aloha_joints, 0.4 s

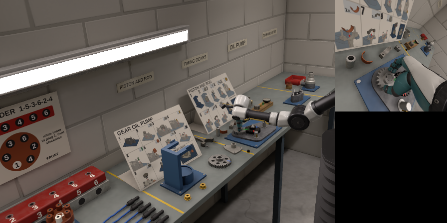R joints 42 11 51 -28 -82 75, 577 -442 878, 1 -1 -100, 17 -99 1, 45, tips 15 16 125, 24 77 125, 7 77 125, -10 41 62, -22 40 56. Torso joints 390. Base. Camera 214 1222 1695, 41 -83 -38, -91 -41 -9
[0.726, 0.197, 0.892, -0.481, -1.424, 1.318, 0.47, 0.015, 0.016, 0.125, 0.024, 0.077, 0.125, 0.007, 0.077, 0.125, -0.010, 0.041, 0.062, -0.022, 0.040, 0.056, 0.390, 0.000, 0.000, 0.000]

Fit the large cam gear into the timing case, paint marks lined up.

[0.739, 0.207, 0.989, -0.469, -1.518, 1.260, 0.46, 0.015, 0.017, 0.125, 0.024, 0.077, 0.125, 0.007, 0.077, 0.125, -0.010, 0.041, 0.065, -0.022, 0.040, 0.057, 0.390, 0.000, 0.000, 0.000]
